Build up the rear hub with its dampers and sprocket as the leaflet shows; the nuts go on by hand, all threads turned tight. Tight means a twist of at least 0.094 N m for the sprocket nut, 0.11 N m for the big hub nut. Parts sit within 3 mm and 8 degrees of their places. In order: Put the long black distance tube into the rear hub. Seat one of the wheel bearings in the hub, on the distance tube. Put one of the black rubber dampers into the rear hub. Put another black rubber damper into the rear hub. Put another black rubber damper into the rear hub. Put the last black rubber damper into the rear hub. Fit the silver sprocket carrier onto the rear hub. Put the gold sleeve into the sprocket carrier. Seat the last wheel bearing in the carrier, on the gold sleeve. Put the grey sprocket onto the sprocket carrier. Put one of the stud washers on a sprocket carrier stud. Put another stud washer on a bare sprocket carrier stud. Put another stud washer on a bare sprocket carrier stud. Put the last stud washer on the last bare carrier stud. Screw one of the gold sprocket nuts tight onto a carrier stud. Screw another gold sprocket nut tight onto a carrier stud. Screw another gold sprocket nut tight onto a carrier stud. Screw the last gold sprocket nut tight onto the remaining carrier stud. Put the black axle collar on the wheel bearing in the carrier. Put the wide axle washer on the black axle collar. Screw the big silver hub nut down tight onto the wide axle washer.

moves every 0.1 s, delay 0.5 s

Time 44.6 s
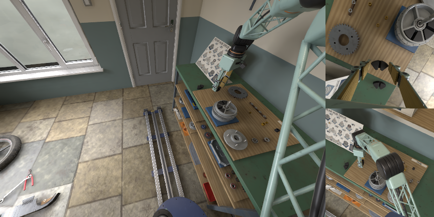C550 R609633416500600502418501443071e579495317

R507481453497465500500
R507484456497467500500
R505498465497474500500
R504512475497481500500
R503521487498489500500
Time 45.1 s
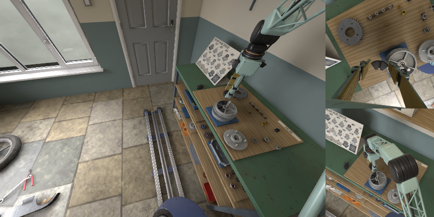C550 R614622390501600503473503404071e579475297

R501519495
R500511499
R500504500
R500500500
hold
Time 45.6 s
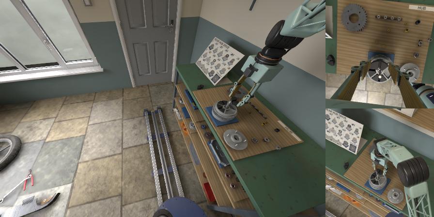C550 R617621371500600501521501402071e579466283

hold
hold
hold
hold
hold
R500503500
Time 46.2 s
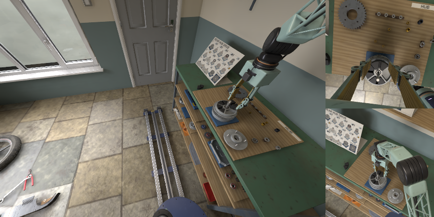C550 R617625371500600501523501403071e580467285

R500507500
R500508500
R500505500
R500502500
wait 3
R500504500
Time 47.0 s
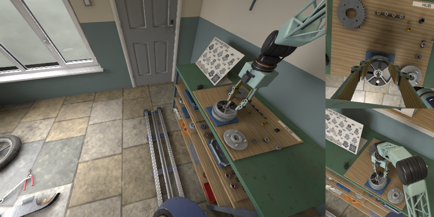C550 R617628371500600500522500403071e581468286

R500507500
R500506500
hold
hold
hold
R500500500500500500514
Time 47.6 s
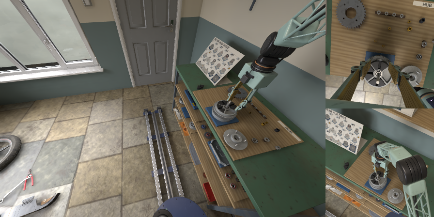C550 R617629371500600501522501403071e581469287

hold
hold
hold
hold
hold
R499490501500499500505
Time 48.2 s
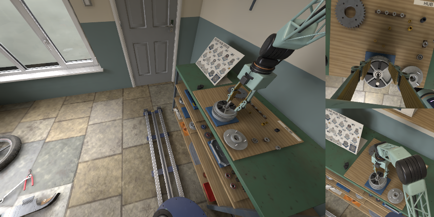C550 R617630371500600501522501403071e581469287

R498480505500497500500
R494479516500489500500
R489489529499480500500
R484503542499472500500
R481512551500466500500
R479519556500462500500
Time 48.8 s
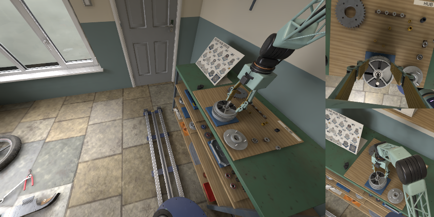C550 R617629371500600501523501403090e581469287

R477520558501461500500
R477520559501460500500
R477520559502460500500
R477520560502460500500
R478519559503461501500
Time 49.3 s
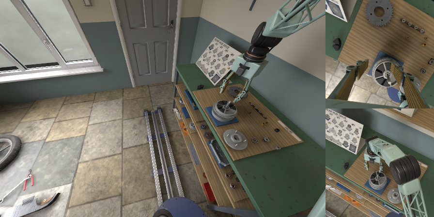C550 R610625388500600500559500419090e577474296

R478520558503462501500
R480519554503464500500
R482516546503469500500
R486515537503475500500
R491517524503484500500
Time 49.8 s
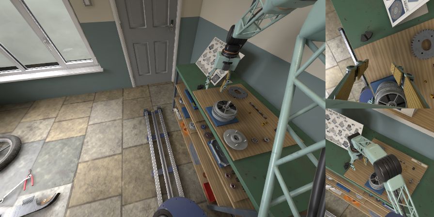C550 R598634418500600498598499480090e573495319

R495519512502493500500
R500512504502498500500
R501505501
hold
hold
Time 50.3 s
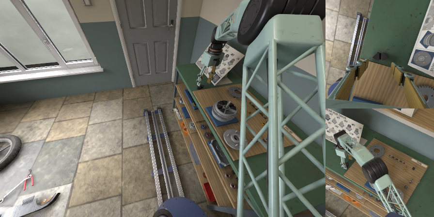C550 R588642444500600498592501540090e568518337

hold
hold
hold
R500507500
R500513500
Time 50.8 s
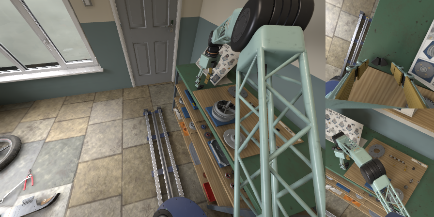C550 R587647447501600499589500546090e567522339

R500514501
R500510500
R500505500
hold
hold
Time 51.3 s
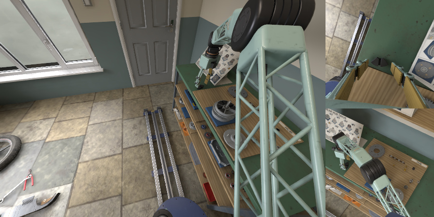C550 R587649447500600500589500546090e568522339

R500500500500500501476
hold
R500500500500500500500
hold
hold
hold
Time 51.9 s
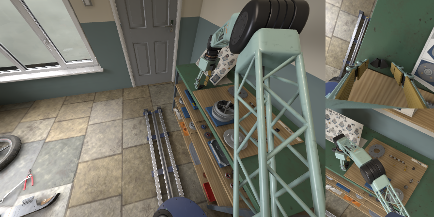C550 R587653447500600500589500546090e568524340

hold
hold
R500491500500500500494
R500479499
R501464494
